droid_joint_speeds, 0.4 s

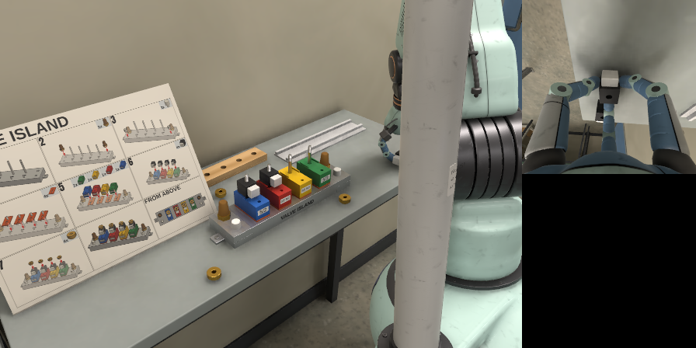R joints 43 27 123 -4 18 -15, 280 -317 21, 0 -15 -99, 92 -39 6, 32, tips 0 -22 147, 21 13 147, -21 12 147. Torso joints 280. Base. Camera -241 555 586, 66 -52 -54, -63 -78 -3

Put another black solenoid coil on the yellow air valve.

[0.00, 0.00, 0.00, 0.00, 0.00, 0.00, 0.91, 0.000, 0.023, -0.013, -0.031, -0.021, -0.015, 0.030, -0.018, -0.017, 0.000, 0.000, 0.000, 0.000]
